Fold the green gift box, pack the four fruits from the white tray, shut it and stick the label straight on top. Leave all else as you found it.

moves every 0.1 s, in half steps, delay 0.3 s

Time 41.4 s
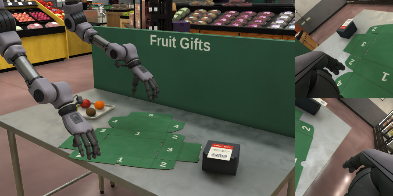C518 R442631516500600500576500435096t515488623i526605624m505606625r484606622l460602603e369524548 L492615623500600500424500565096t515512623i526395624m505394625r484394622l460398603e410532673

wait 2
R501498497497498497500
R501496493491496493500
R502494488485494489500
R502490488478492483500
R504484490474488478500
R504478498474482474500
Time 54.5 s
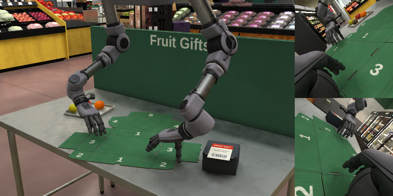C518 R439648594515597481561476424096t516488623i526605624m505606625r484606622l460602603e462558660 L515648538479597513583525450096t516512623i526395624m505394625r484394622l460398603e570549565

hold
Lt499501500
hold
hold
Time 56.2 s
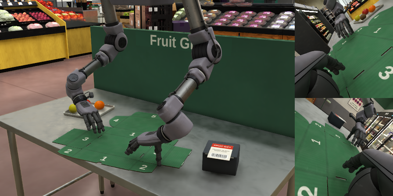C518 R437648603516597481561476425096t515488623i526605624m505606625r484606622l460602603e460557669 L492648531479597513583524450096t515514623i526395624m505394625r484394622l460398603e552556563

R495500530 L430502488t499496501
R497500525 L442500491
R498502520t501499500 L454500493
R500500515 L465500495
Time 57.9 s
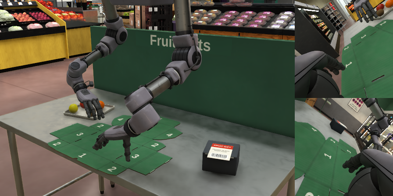C518 R435638616516597481561476425096t515487623i526605624m505606625r484606622l460602603e459550685 L468638524479597512583524450096t515512623i526395624m505394625r484394622l460398603e537560561

Li500501500m500549457r505561457l512560485
Lm500526462r502539448l510551457
Lr500512463l504525456
Lm500502493r500502488
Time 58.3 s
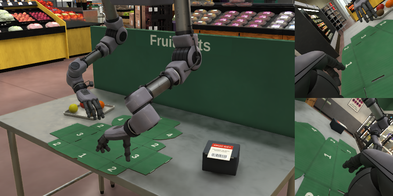C518 R435638616516597481561476425096t515487623i526605624m505606625r484606622l460602603e459550685 L468638524479597512583524450075t515512623i526395625m505449598r488448605l469439607e537560561

Lm500500494r500500495l500499491
Lm500500496l500499496
Rm500493500r500499500
Rm500467494r502480500l502492504 Lr500500499
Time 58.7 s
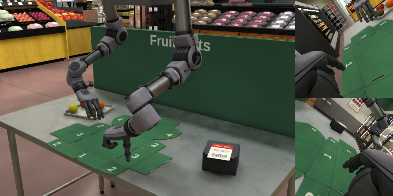C518 R435638616516597481561476425096t515487623i526605624m505606625r484606622l460602603e459550685 L468638524479597512583524450071t515512623i526396624m505457577r489461569l473463562e537560561

Rm500445473r504448487l508464505
Ri500499500m500451457r505439457l512440485
Rm500474462r502461448l510449457
Rr500487464l504475456
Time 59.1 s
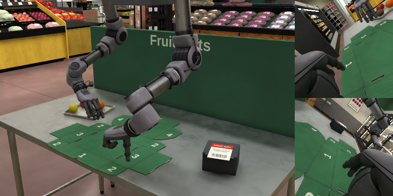C518 R435638616516597481561476425085t515487623i526605624m505570616r486579620l463588609e459550685 L468638524479597512583524450071t515512623i526396624m505456575r489460566l473463560e537560561

Rm500497492r500499485
Rm500500494r500500495l500501491
R497500497t500502500i500494501m500500496l500501496 Lt500498500i500506501
R482502483501498502500t499505501i499491501 L501502497499502498500t500495501i499509501
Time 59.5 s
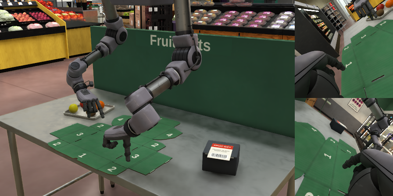C518 R435638616516597481561476425071t515487623i526604624m505543578r489540569l473537564e459550685 L468638524479597512583524450071t515512623i526396624m505456575r489460566l473463560e537560561

R466506471503496501500t500508502i499489501 L502506495498504496500t500492501i499511501
R458508461503496503500t500510501i499490499 L501506491498504496500t499491501i499510499
R457508459503496503500t500511501i499490494 L503506490498504496500t499490501i499510494
R458506461503496503500t500511496i500490489 L505506491497504497500t500490496i500510489
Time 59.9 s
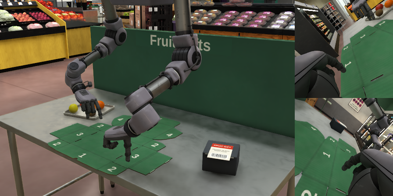C518 R432638613515597482562476425062t515492624i525595626m505543574r489540567l473537560e457552681 L468638523481597512583523449061t516507624i525405626m505456575r489460566l473463560e536560561

R458506461503494503500t500510491i500491486 L503506492497504497500t500489491i499509486
R458508461503494503500t500510487i499491490 L501508493498504496500t500490487i499509490
R458506461503496503500t500509487i500496495 L503508492498504496500t500491488i500504496
R455506460504496505500t500507496i500498499 L503508492496504495500t500494496
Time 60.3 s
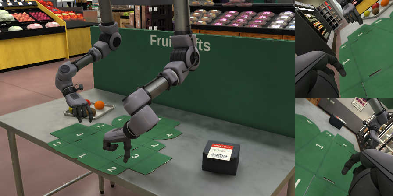C518 R422640604514598485565480427039t516507621i524580614m505543574r489540567l473537560e450557671 L469640521483598511582520446039t515493621i524420614m505456575r489460566l473463560e534560559

R458506461504494505500t500510499i499490497m500500498r500500498l500500498 L503506492496504495500t501490499i499510497m500500498r500500498l500500498
R458508461t500501498i500499500m500501500r500500499l500500499 L503506492498504496500t500499498i500502500m500500499r500501500l500500499
R457508459502496504500t500498499i500499500m500500501 L505508491498504496500t500500497i500499500r500500501
R458506461503494503500t501506497i500495499m500500499r500500499l500500499 L503506492497504497500t500503500i500498501m500500501r500500501
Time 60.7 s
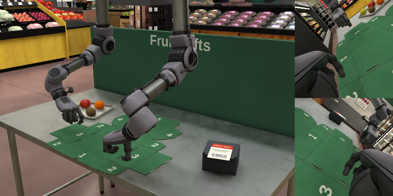C518 R413641596512599488569483429025t516518611i523573609m505543574r489540566l473538559e443560660 L469641520487599509581516443025t515482611i523427609m505456574r489460566l473463559e532560558

R458506461503494503500t500500499i500502501m500499500r500500501l500500501 L501506493497504497500t500500499i500498500l500500501
R458506461503496503500 L501508493498504496500
R461508464503496503500m500500501 L503508492498504496500t500499499
R468512470503496503500 L504512494498502496500
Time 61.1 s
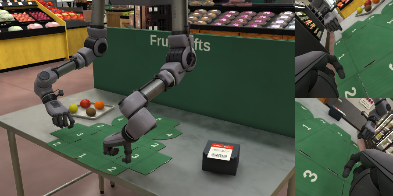C518 R403643587510599490571486432019t516522608i523569608m505543573r489540565l473537559e434560648 L470643518489599508579513440025t516482609i523427609m505457574r489460566l473463559e530559556

R476514478502498504500 L502514495
R487518488 L501518497499502498500
R496522495 L503522501
R499522498 L500522500
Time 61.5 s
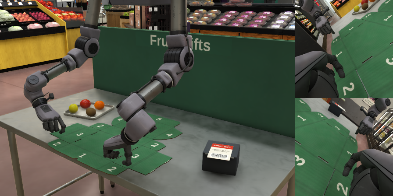C518 R396646581509599492573488433025t516518608i523574610m505543574r489540566l473537560e427558638 L471645516492599507578511439025t516481608i523426609m505456574r489460566l473463560e528559554

R500518500 L500520500
R500512500
L498504501
hold
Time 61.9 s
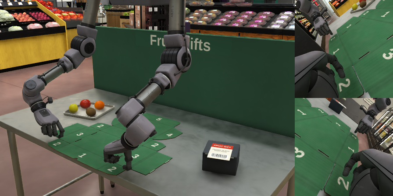C518 R396650580508599492573489433025t516518608i523574610m505543574r489540566l473537560e424557634 L471650516492599507578510438025t516481608i523426609m505456574r489460566l473463560e525559552

hold
R504514498 L497514503
R507528495 L494526507
R509520490 L490520508
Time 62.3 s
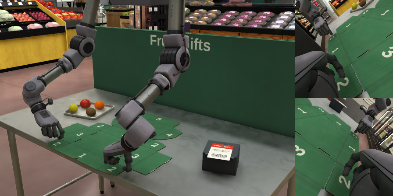C518 R395651580508599492573489433025t516518608i523574610m505543574r489540566l473537560e423557634 L471651516492599507578510438025t516481608i523426609m505456574r489460566l473463560e524559552

R511504489 L488506507
R512496493 L493494509
R509486496 L495484509
R508476494 L494476507
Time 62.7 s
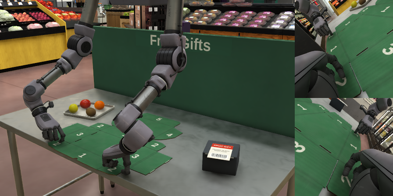C518 R397654579508599492573489433025t516518608i523574610m505543574r489540566l473537560e422556630 L469654518492599506578510438026t516482608i523426609m505456574r489460566l473463560e521558551

R508468494 L492468508t500497499
R514458488t500503499 L487458512
R521450483 L479450517t500496498
R529452477t499504499 L471452525t500495498
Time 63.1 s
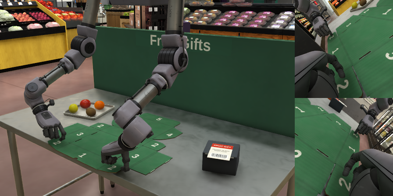C518 R398650578508599493573489433027t516516609i523574610m505543574r489540566l473537560e426558634 L468649519493600506578510438028t516484609i523426609m505456574r489460566l473463560e524559554

R536456472t500506499 L466458529t500494498
R542464465t500506499 L461466536501500502500
R545474462t500507499 L456474540t499494500
R549486462 L453486543t499494500
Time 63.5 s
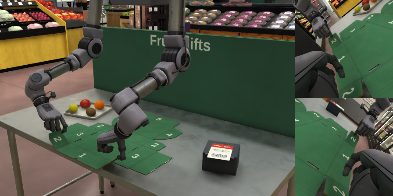C518 R402639574507599493573490433028t515515609i523574610m505543574r489540566l473537560e435559637 L464639522493600506578509438028t516484608i523426609m505456574r489460566l473463560e525560562

R551496462498500496500t499506500 L453496543503500503500
R549508462494500492500t498504501 L458508539508500508500t498497501
R545518467488498487500t498500502 L461516536510500513500t498501502
R536530472485500485500t498496502 L467530531513500516500t498505503
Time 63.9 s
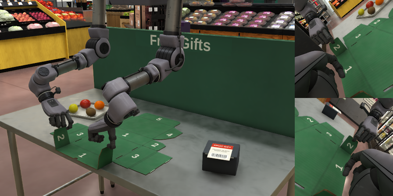C518 R411634566508599493573489433021t516523607i523574610m505543574r489540566l473537560e444559632 L454634530492600506578510438020t516476606i523426609m505456574r489460566l473463560e519560570

R529538477484500483500t499496502 L471538525514500518500t499504502
R516546487488500486500t500496501 L486548512511500517500t500504501
R503554497489500489500 L499554503510500513500
R494548507493500494500t501497500 L507548495t501502500
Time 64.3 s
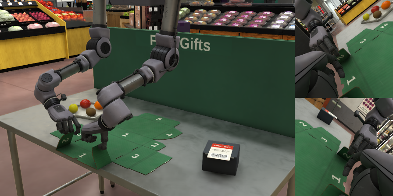C518 R420640559518597484572476435022t514522608i523574610m505543574r489540566l473537560e441559628 L446640537482597515576523440023t514479609i523426609m505456574r489460566l473463560e515560568

R489536509 L510536492t501502500
R490516508 L510514494
R494492507t500498500 L508490494499500498500
R488456513503500503500 L515456489498500496500t500501500
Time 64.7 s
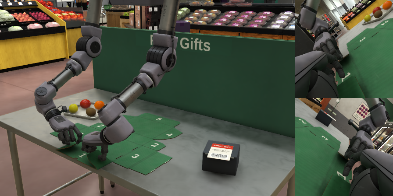C518 R420650559523595479570469436025t515519608i523574610m505543574r489540566l473537560e431556623 L446650537476595519575530441025t515481609i523426609m505456574r489460566l473463560e512558558

R479428522507500506500t500499500 L524428484495500493500
R473416535508500508500t500501500 L539418480494500492500t500499499
R467416550508500508500 L555416475494500492500
R473450580508500508500 L583450487494500492500t500499500
